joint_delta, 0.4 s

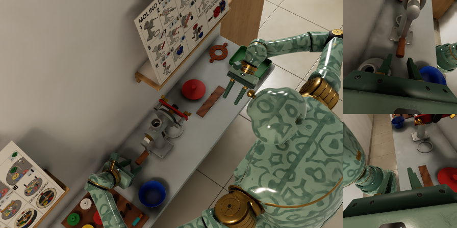R joints 39 76 -41 128 -82 64 -75, 369 -185 934, 0 79 -62, 100 0 0, 41. L joints 75 59 -77 86 -76 76 -101, 518 246 878, -1 -74 -67, -100 1 1, 41. Torso joints 271. Base. Camera -9 536 2315, 34 -34 -88, -79 -61 -7

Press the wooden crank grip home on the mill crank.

L482473498508492458532500 B500500500
